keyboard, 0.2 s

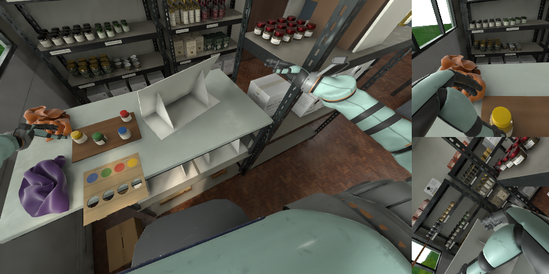R 223 246 462, -99 -10 13, 11 22 97, 81, tips 13 -10 103, 18 89 104, 3 90 105. L -602 479 353, 39 78 49, 79 -1 -61, 70, tips 13 2 105, 18 -81 105, 4 -81 105. Base. Camera 585, 1 82 57, 100 -2 0

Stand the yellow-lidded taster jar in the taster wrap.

L> d1 f7 w4 k1 j1
